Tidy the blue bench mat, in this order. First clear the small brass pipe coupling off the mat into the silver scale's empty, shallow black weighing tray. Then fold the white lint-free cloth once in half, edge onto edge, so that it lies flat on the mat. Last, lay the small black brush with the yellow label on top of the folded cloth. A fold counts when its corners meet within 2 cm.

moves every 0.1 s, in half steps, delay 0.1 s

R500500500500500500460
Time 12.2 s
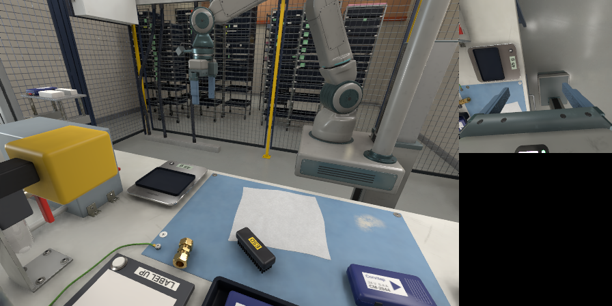C525 R478537436501600500534500594110e559446447

R501504487500492500460
R502508464499480502460
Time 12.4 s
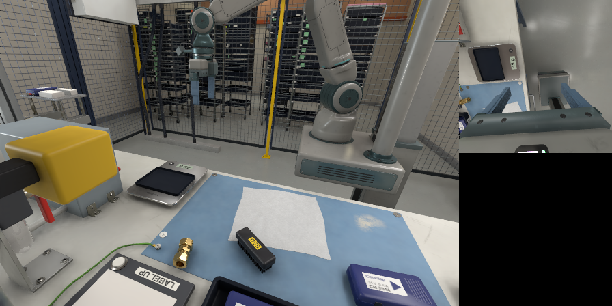C525 R478537436501600500534500594089e559446447

R502516435498466503500
R503522412497454505500
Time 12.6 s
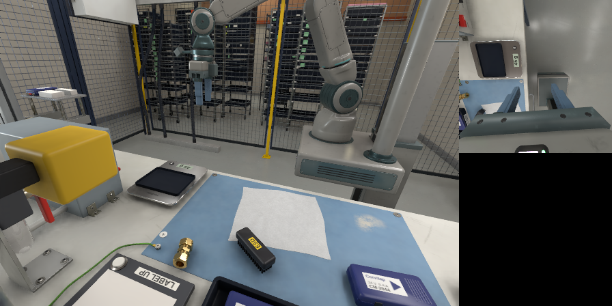C525 R478539429499600499521501598065e558446445

R503528396497444505500
R503528387496438507500
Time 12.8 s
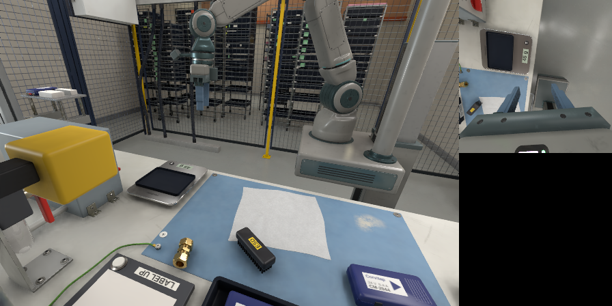C525 R478541421498600498507502600065e557447444

R504530383494436506500
R503528385494436506500
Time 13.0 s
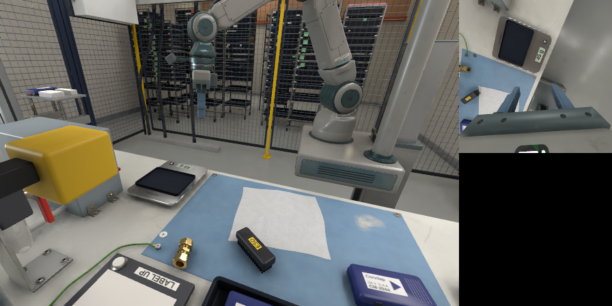C525 R478544409496600496483503599065e555448442

R503530385496436507500
R504530383496438507500
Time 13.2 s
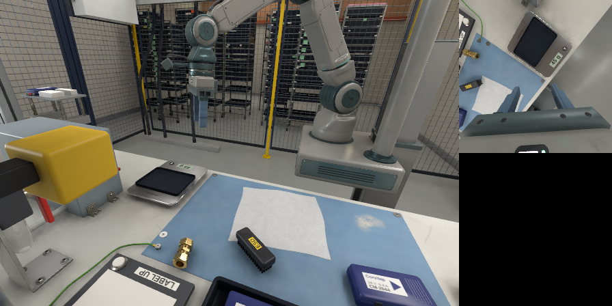C525 R478547397496600494460504592065e552450439

R504530383496438507500
R503528385496438507500
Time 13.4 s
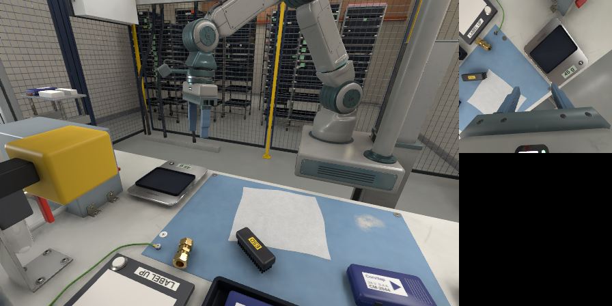C525 R479551384495600491440504580065e548453435

R503528385494436506500
R504530386494436506500
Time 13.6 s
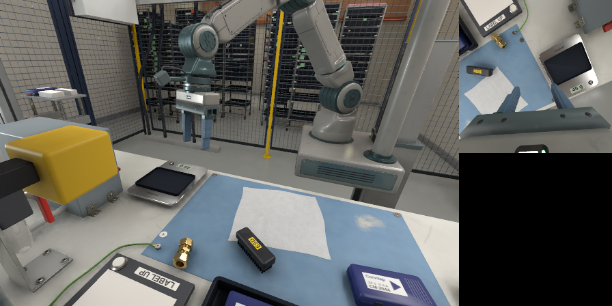C525 R479554372495599489423503564065e544457431

R503536387496438507500
R502540389496438507500
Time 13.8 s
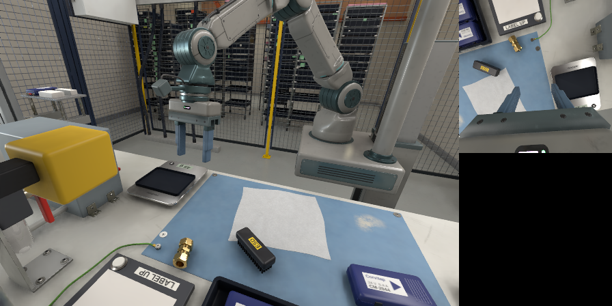C525 R479557360496599486410503544065e539462427

R502550394495448504500
R502562402496466503500
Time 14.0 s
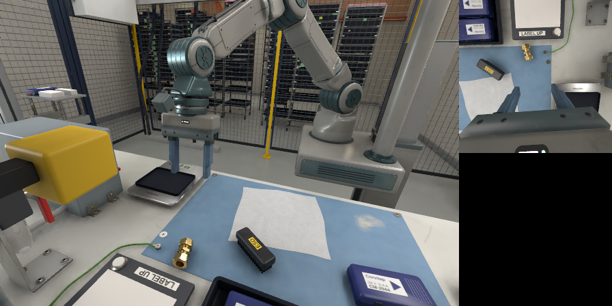C525 R480562348498599484403501523065e535469421

R501574416498484503500
R501580432
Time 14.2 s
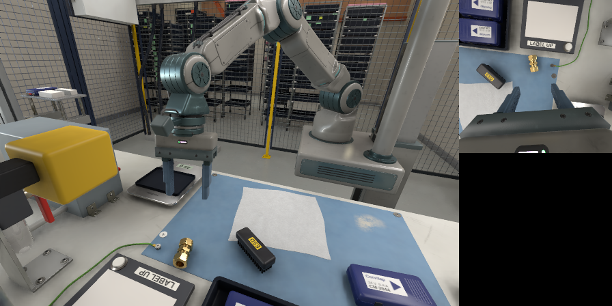C525 R480571336499599483401501512065e530481411

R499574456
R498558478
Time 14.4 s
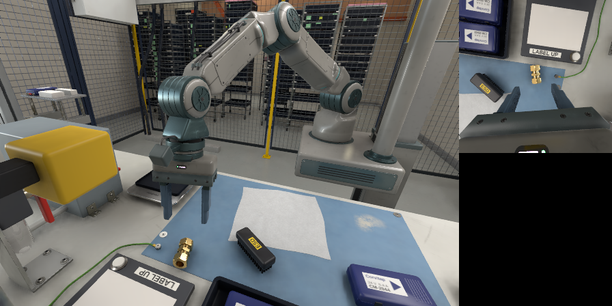C525 R480578331498599483401500511065e529484408

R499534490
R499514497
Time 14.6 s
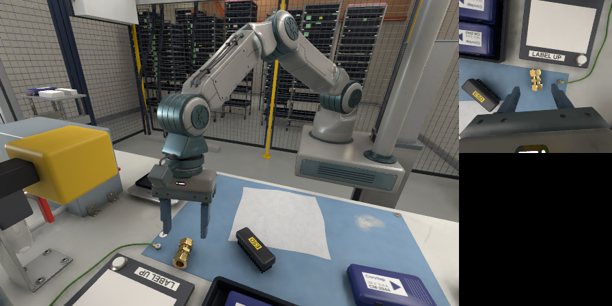C525 R479583329498599483401500512065e528489405

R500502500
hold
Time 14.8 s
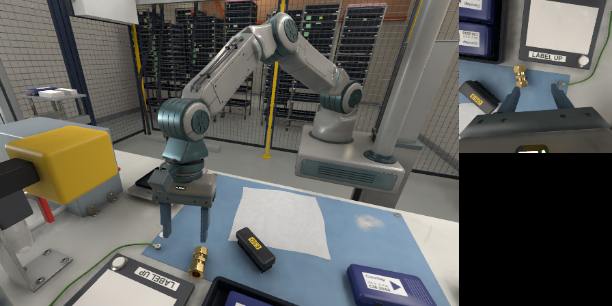C525 R479584329498599483401500512065e528490405

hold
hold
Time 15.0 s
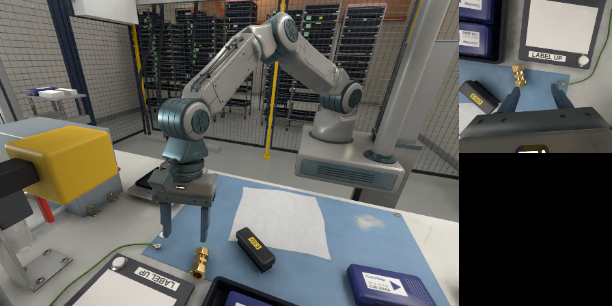C525 R479584329498599483401500512065e528490405

R516500493500498500500
R533504482500496500500
R541508475500494500500
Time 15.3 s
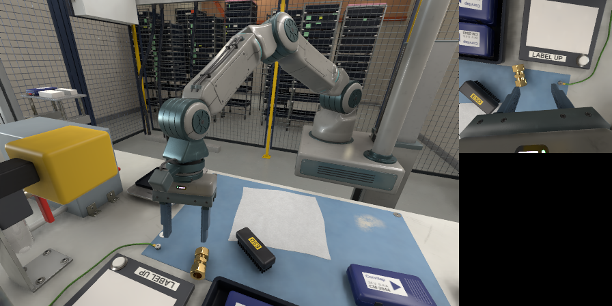C525 R480584329498599483401500512065e528490404

R539516479
R526524487498498499500
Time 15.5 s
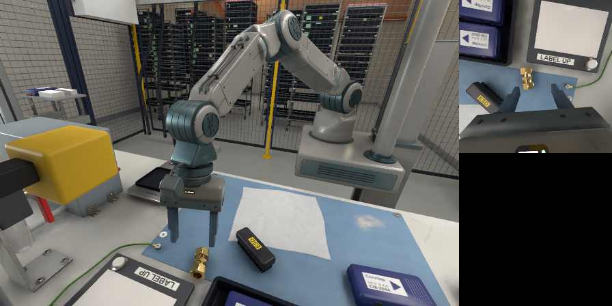C525 R485585326498599483400500510065e530489403

R510530494
R503534499
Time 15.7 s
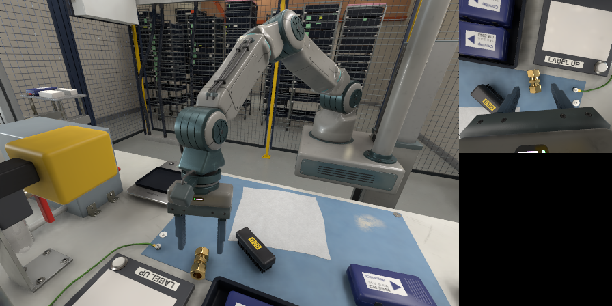C525 R488587324498598482400500509065e530489402

R500530500
R500518500
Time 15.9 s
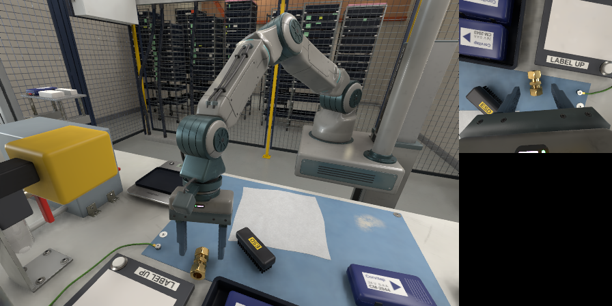C525 R488591324499598482400500509065e530491401

hold
hold
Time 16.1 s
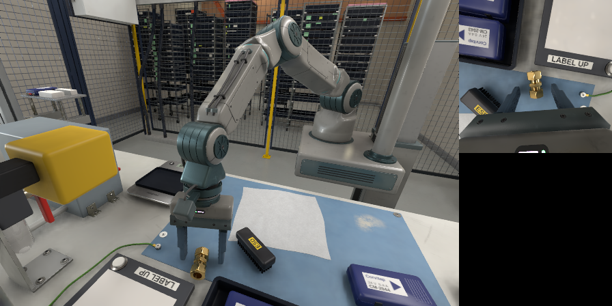C525 R488593324499598482400500509065e529493401

R502498501500500500460
R502498501500500500460
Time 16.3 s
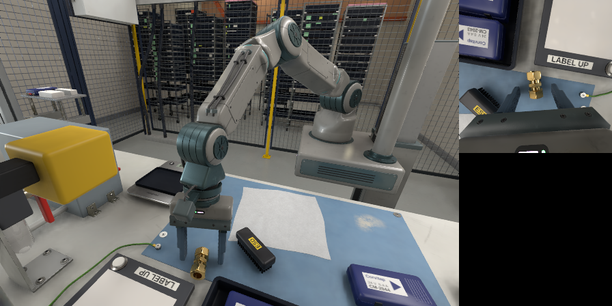C525 R488593324499598482400500509065e529493401

R500500500500500500460
R500500500500500500468
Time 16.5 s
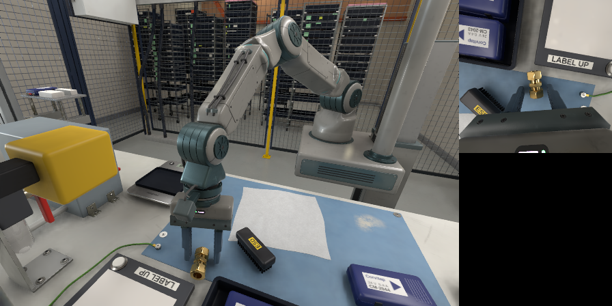C525 R488593324499598482400500509032e529492401

hold
hold
R499476502
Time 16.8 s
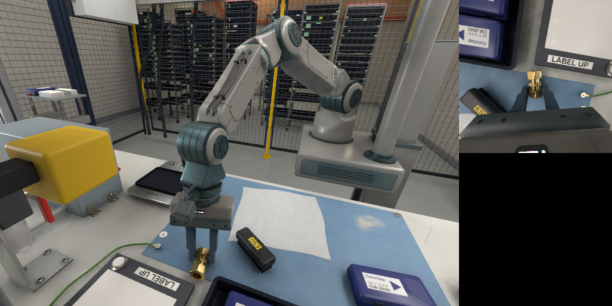C525 R488593324499598482400500509030e529493401

R496450507
R487428527500502500500
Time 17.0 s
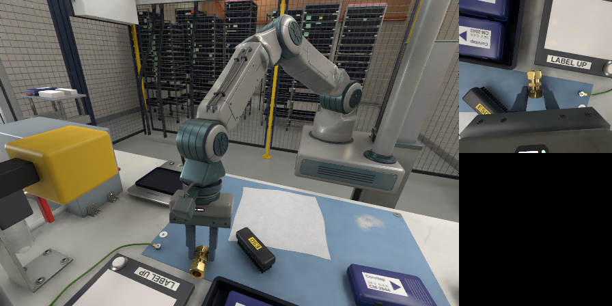C525 R488588325499598482400500509030e530490402

R477426549500504500500
R464446574500506500500
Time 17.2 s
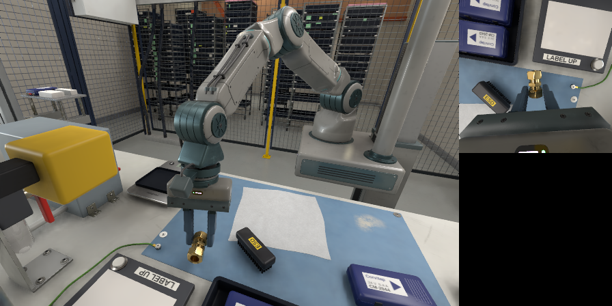C525 R486581329498598482401500510030e530484406

R457472588500508500500
R454490595500508500500
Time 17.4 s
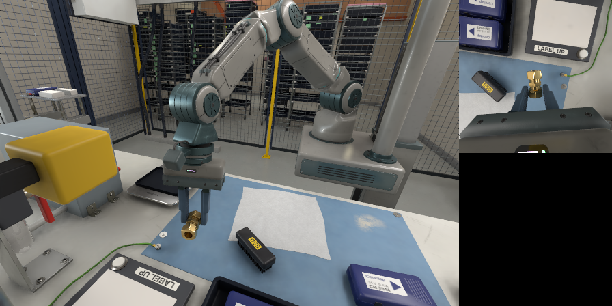C525 R482578336498598482401500512030e530482409

R453496597502508501500
R453498600503508499500
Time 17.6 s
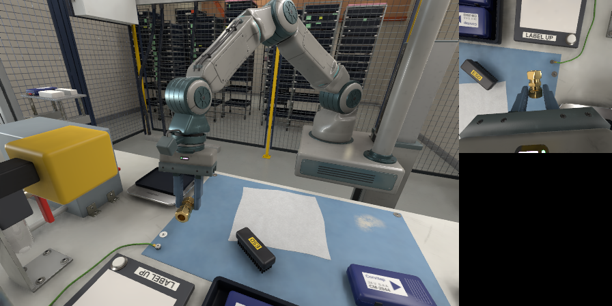C525 R476577349497598483401500516030e528478419

R453500600501508498500
R453500597500508500500
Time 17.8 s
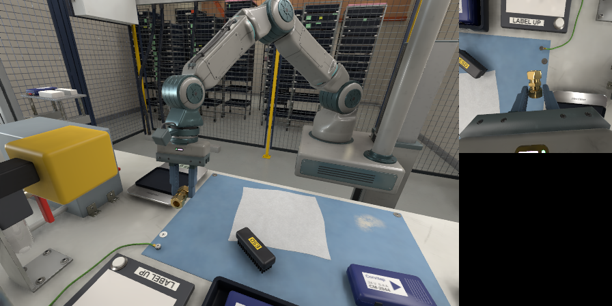C525 R471577359497599483402500519030e527477425

R453500597500508500500
R453500597502508501500
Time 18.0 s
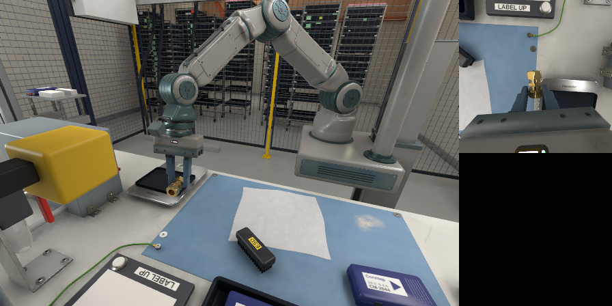C525 R468577367496598483402500521030e526476428

R453504597502508501500
R458520587500506500500
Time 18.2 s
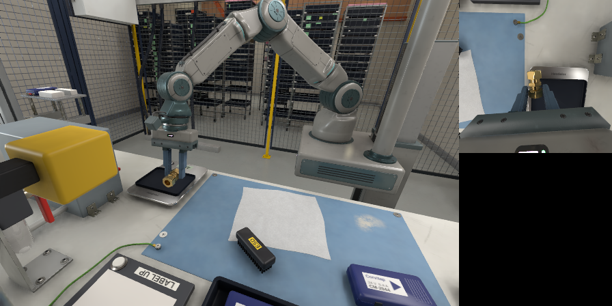C525 R463577378496599484403500524030e525476434

R464534574500504500500
R475540548
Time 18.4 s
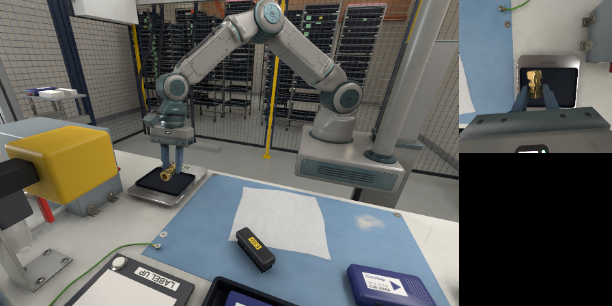C525 R458580386496599484403500526030e524477439

R489536524
R498530508
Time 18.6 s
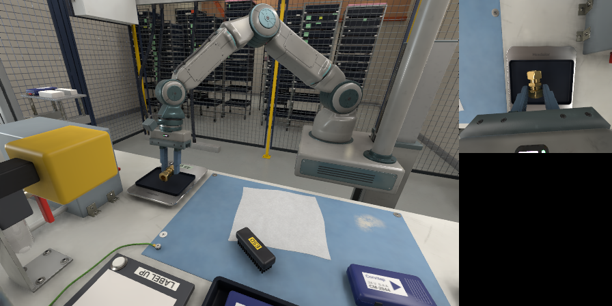C525 R456584391496599484403500526030e522479442

R498522503
R499512502
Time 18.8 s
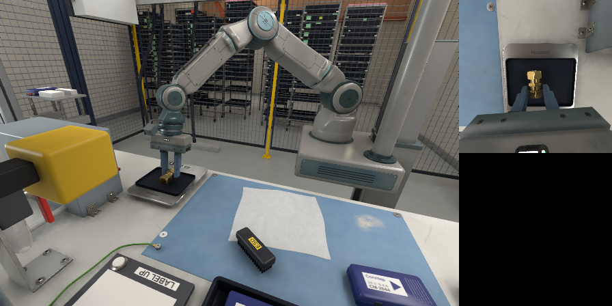C525 R456587391495599484403500526030e521481442

R500504500500500500518
hold
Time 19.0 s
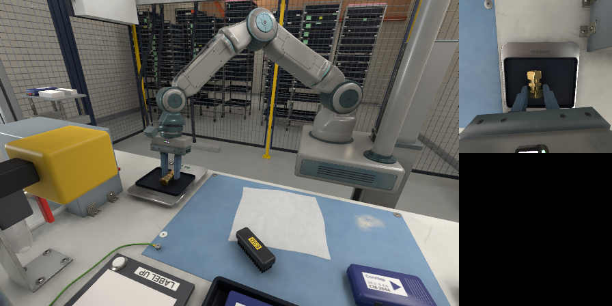C525 R456588391495599484403500526030e520482442

hold
hold
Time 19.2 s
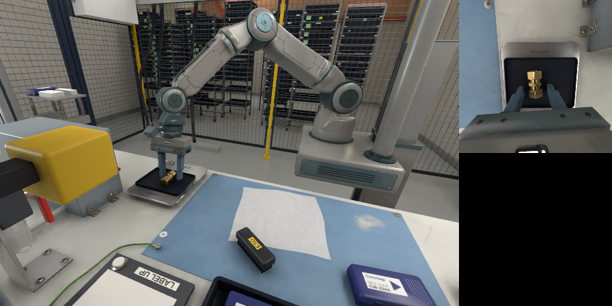C525 R456588391495599484403500526048e520482442

hold
hold
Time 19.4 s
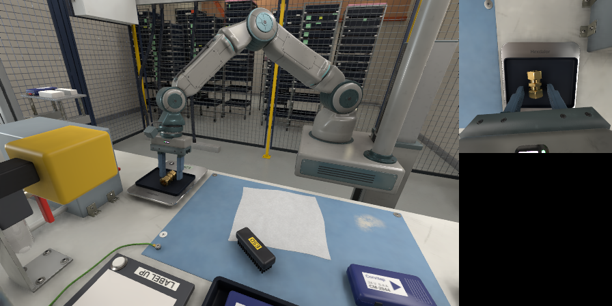C525 R456588391495599484403500526048e520482442

R502476501
R504452500500502500500
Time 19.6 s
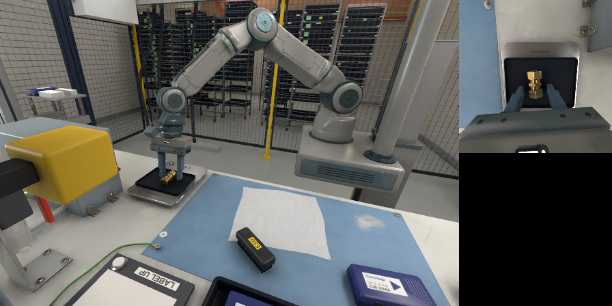C525 R456588391496599484403500526048e520482442

R524432498500510500500
R549430495501520498500
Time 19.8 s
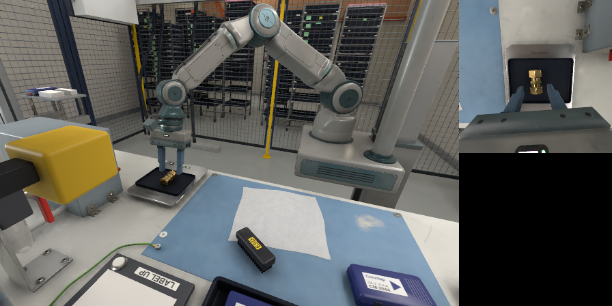C525 R457582391495599484404500527048e522479442

R580454492502538497500
R604486490502554492478
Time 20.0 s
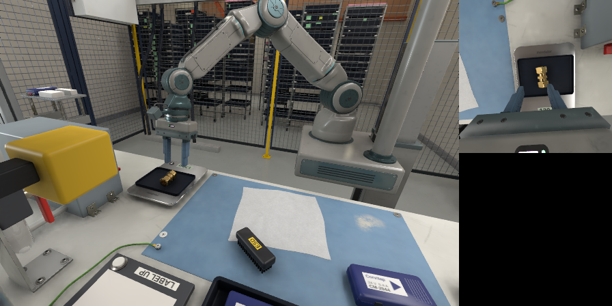C525 R463574391494599485407500536048e527472442

R617502487502562492500
R620504487504562493500
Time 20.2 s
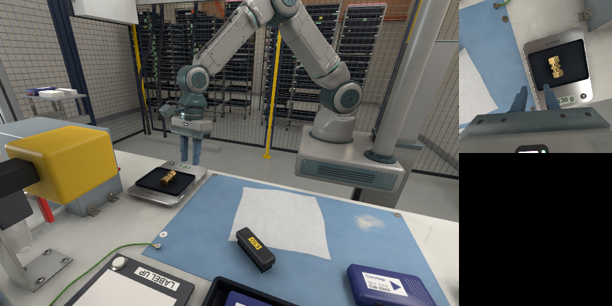C525 R478574389494599488420502560026e538461437

R621506488505562491500
R619506488503564490500
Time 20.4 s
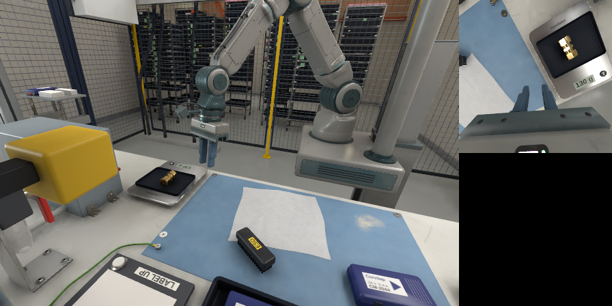C525 R487574388493599490432503573026e542458435

R619506488502564492500
R619506488504564493500
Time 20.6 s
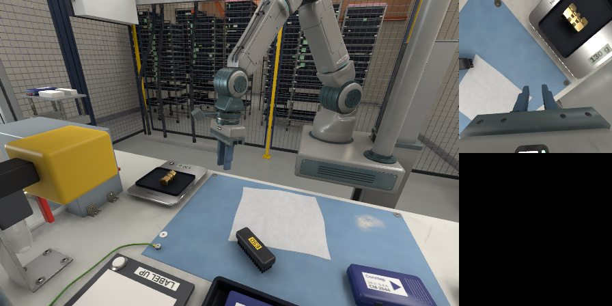C525 R500575387494600493451504587026e549454430

R620506487505564491500
R619508488505564491500
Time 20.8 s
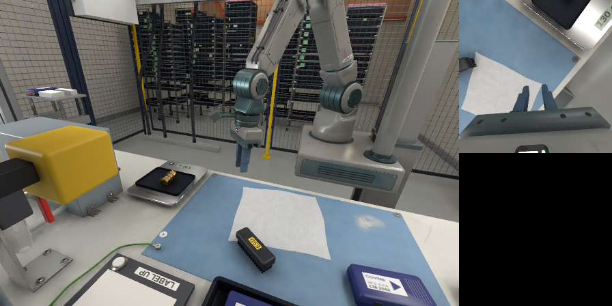C525 R513576385495600495473503596026e557450426

R614520488502564492500
R604538490502560492500
